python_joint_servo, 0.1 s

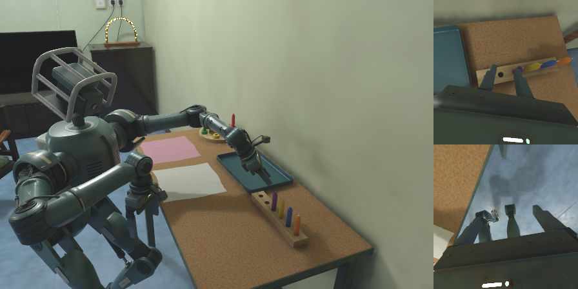R joints 104 44 -87 115 -76 97 -108, 388 -152 929, 0 0 -100, 0 -100 0, 110. L joints 101 31 -96 72 65 -77 67, 676 240 941, 56 24 -79, 39 -92 -1, 38. Torso joints 263. Base. Camera 920 -861 1613, -34 83 -43, 92 39 1
right.servo_j([1.816, 0.769, -1.526, 2.014, -1.318, 1.686, -1.877])
right.gripper.move(0.110)
left.servo_j([1.768, 0.544, -1.681, 1.264, 1.139, -1.339, 1.167])
left.gripper.move(0.038)
torso.move(0.263)
base.move(0.000, 0.000, 0.000)

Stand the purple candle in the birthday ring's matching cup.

right.servo_j([1.815, 0.768, -1.526, 2.015, -1.318, 1.685, -1.876])
left.servo_j([1.754, 0.450, -1.674, 1.163, 1.148, -1.306, 1.132])
